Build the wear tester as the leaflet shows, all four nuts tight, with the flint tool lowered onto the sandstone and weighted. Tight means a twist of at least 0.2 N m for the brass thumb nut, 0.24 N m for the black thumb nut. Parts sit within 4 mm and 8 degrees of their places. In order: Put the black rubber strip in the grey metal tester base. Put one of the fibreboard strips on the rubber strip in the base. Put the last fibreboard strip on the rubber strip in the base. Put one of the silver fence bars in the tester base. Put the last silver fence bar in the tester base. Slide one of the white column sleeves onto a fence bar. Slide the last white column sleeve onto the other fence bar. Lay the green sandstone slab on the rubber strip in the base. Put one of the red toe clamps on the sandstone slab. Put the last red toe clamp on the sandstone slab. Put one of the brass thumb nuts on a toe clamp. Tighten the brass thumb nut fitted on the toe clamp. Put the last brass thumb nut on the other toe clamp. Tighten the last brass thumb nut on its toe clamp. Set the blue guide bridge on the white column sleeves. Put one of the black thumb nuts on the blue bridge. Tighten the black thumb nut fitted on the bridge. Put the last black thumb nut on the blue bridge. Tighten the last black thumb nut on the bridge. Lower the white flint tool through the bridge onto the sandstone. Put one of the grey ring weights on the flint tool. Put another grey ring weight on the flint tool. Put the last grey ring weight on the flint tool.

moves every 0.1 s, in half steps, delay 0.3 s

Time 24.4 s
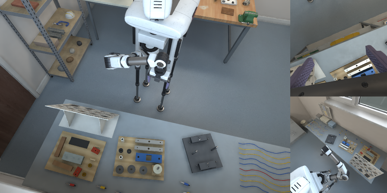C561 R530734403500600500592500460110e457717435

hold
R500496500
R500482500e500482500
R500464500e500464500
R500450500e500452500
R500446500e502450500
R500446500e502450500
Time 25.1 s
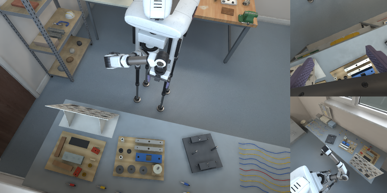C561 R530732403500600500592500460110e457716435

R500452500e502452500
R500458500e500456500
R500464500e498460500
R500476500e496470500
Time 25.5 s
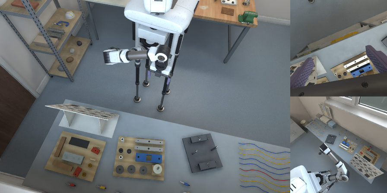C561 R530721403500600500592500460110e457706435

hold
hold
hold
hold
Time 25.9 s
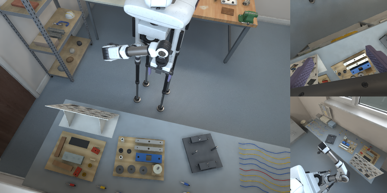C561 R530714403500600500592500460110e457698435

hold
hold
R500500498500502498500
R502500496498504496500
R504500494498506492500e492500508
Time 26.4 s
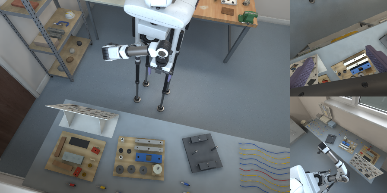C561 R530714403500600500592500460110e457697435

R506500492498508490500
R506500488496510486500e488498518
R508498484494514482500e484498524
R510496482494516478500e482500526
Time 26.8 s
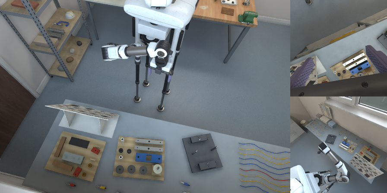C561 R530714402504600499590496457110e456698436

R510492478494518476500e480500528
R508490472492520474500e478502532
R508484466490524470500e476502536
R506480462488526466500e474502544
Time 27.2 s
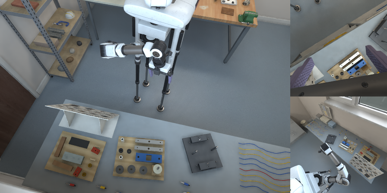C561 R532714399516598494584483449110e453698440

R502474458486528464500e472502548
R496466454486532462500e472502552
R490458450484532458500e473504556
R482450446482534456500e475504562
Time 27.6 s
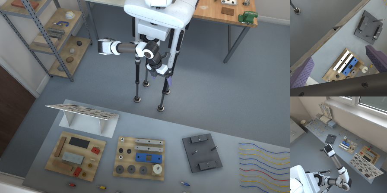C561 R534711392535592482568462438110e448698447

R471440444478536454500e477504566
R459428442476536454500e479502570
R447420444474536452500e481502572
R434412449472538450500e483502576
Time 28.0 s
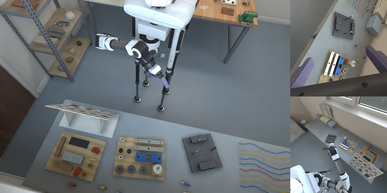C561 R531702381554575461537438431110e443698459

R418402455470540448500e485504580
R402394465466540448500e491504584
R386388477462538448500e495504588
R372382493458538450500e499506590
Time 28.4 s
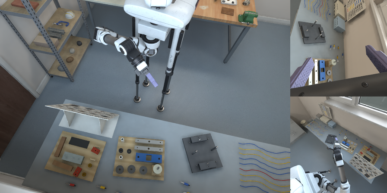C561 R519684370560545434494420440110e439698473

R358378511454538452500e505504590
R348384529450538458500e511504590
R340392543446538466500
R346396555442536473500
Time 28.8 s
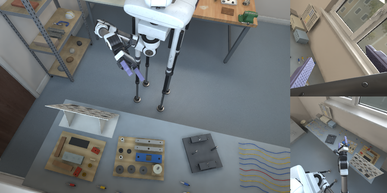C561 R495661366547503412452417471110e438699491

R371394563440526475500e510502548
R411388569436506471500e502502516
R459384570436482467500e494504486
R491392570440460467500e488508464
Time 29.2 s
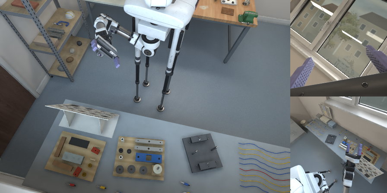C561 R463638376520459411432429517110e440700507

R511406572444446473500e486508454
R523422576448438480500e486510450
R529440580454434490500e486512450
R531458580458430498500e488512448
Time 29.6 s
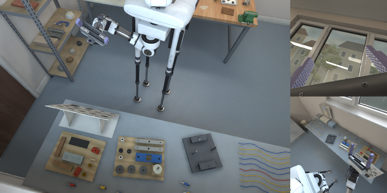C561 R455615391518422440414458529110e439701507

R533476580462428506500e490510448
R537492576466428514500e492508448
R539506572470430522500
R537520568474432528500
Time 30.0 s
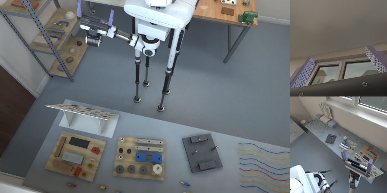C561 R460604407531407480405468497110e437703498

R533532562480434534500
R530540554484438540500
R530548546488442544500e498510454
R526554538490446546500e500508454
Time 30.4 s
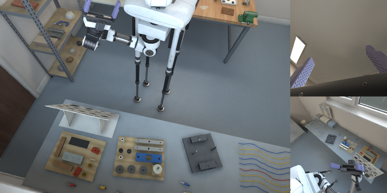C561 R468606422547413517422450461110e435705489

R520558532492452548500e502506458
R518560526496458548500e502506462
R514560522498464548500e502506464
R510560516498468548500e502508466
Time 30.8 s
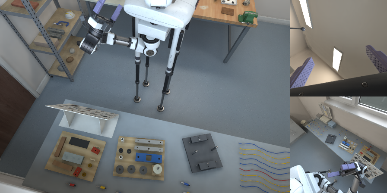C561 R473616432558432545462428442110e435707480

R508558512500472546500e502508468
R506556506500476544500e504504472
R502552504502480542500e504502476
R500546502502482538500e504502478
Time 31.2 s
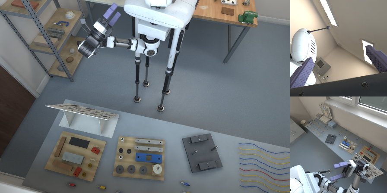C561 R476628436564454561504422438110e435708473

R500540502502486534500e504502480
R500536498502490530500e504502484
R498530498502492524500e502502486
R498524498500492520500e504500488
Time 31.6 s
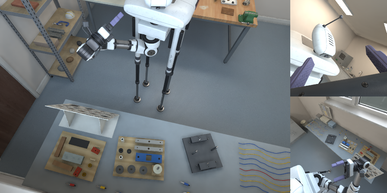C561 R476639437565472570535429439110e436709468

R498518500500494516500e502502490
R500514500500498510500
R498506500500500504500
R498502500500500502500
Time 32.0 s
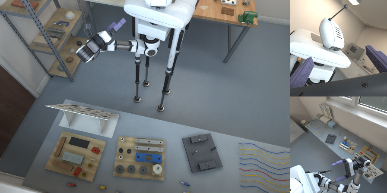C561 R476645437565482574550437441110e436710465

hold
hold
hold
R502496500500498498500
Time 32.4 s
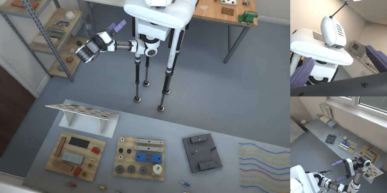C561 R476646437565484574552439441110e436710465

R504490502498498494500
R508482504498496488500
R510472506498494482500e502510482
R512464506498492478500e504514476
R512456508496490472500e508512468
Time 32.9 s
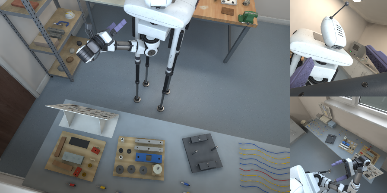C561 R476645437564483575552438441110e437710464

R510448512496488466500e510512464
R506440516498486462500e510516462
R500436520502486460500e512516456
R494430522504484456500e516520450
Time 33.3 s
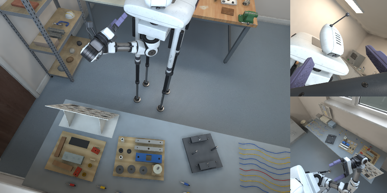C561 R478638438557476578544429445110e438711459

R486428522508480452500e520522446
R476426522512478450500e522524446
R464426520516476450500e527526440
R452428516522474452500e531530436
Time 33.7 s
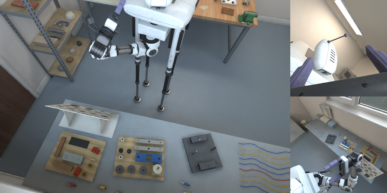C561 R479625442540462584528418450110e440715450

R444434509526472454500e535532436
R436442501530472456500e543534432
R428450491534470460500e551540428
R426460481536470468500e557538429
